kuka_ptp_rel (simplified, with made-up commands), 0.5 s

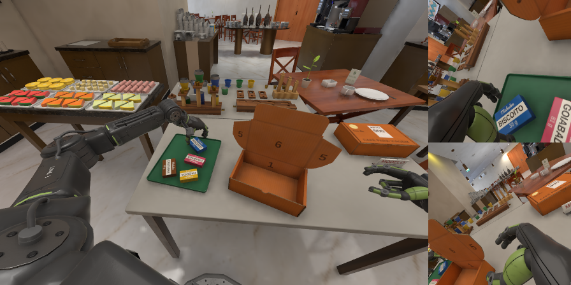R joints 40 69 -47 89 148 -37 -2, 529 -270 953, 2 95 -31, 100 -2 1, 52, tips 15 13 124, 24 81 125, 6 80 125, -10 40 66, -21 39 59. L joints 60 60 -60 90 68 -56 -3, 568 345 858, 7 15 -99, -89 46 1, 72, tips 15 -4 125, 24 -90 125, 7 -90 126, -10 -40 66, -21 -39 59. Torso joints 363. Base. Head 25 42. Camera 98 35 1338, 67 31 -67, 42 -91 0

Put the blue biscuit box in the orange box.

R: PTP_REL {A1 -0.08, A2 0.03, A3 0.02, A4 0.08, A5 0.04, A6 0.07, A7 -0.06}
R: GRIP(51.7)
L: PTP_REL {A1 -3.17, A2 -1.22, A3 -0.79, A4 -1.76, A5 -2.00, A6 3.86, A7 0.08}
L: GRIP(72.3)
